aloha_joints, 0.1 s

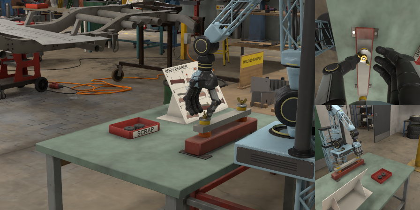R joints -25 -2 -25 138 -1 41 4, 447 -5 175, 4 0 -100, 100 -6 4, 39, tips 0 -32 175, 30 31 177, 0 31 177, -30 30 177. Torso joints 439. Base. Camera -618 1790 727, 57 -79 -25, -81 -59 0
[-0.439, -0.027, -0.442, 2.415, -0.025, 0.715, 0.075, 0.26, 0.000, -0.032, 0.175, 0.030, 0.031, 0.177, 0.000, 0.031, 0.177, -0.030, 0.030, 0.177, 0.439, 0.000, 0.000, 0.000]

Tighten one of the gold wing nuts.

[-0.439, -0.025, -0.441, 2.410, -0.018, 0.717, 0.075, 0.33, 0.000, -0.039, 0.176, 0.030, 0.035, 0.178, 0.000, 0.035, 0.178, -0.030, 0.035, 0.179, 0.439, 0.000, 0.000, 0.000]
